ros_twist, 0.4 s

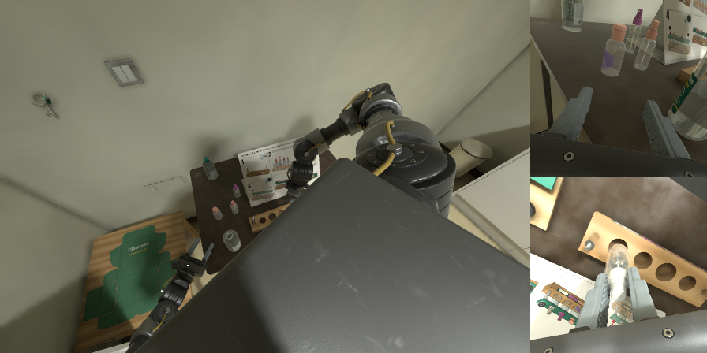R 290 -414 148, 0 0 -100, -31 95 0, 21. L 444 -5 49, 46 -86 -22, -88 -47 0, 58. Base. Head -44 54. Camera 103 -51 864, 42 -41 -81, -70 -72 0

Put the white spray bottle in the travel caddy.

right_twist: {linear: {x: 0.001, y: -0.001, z: -0.067}, angular: {x: 0.00, y: 0.00, z: 0.00}}
right_gripper: {position: 0.012}
left_twist: {linear: {x: 0.000, y: 0.000, z: 0.000}, angular: {x: 0.00, y: 0.00, z: 0.00}}
left_gripper: {position: 0.058}
cmd_vel: {linear: {x: 0.000, y: 0.000}, angular: {z: 0.000}}
head: {pan: 0.00, tilt: 0.00}
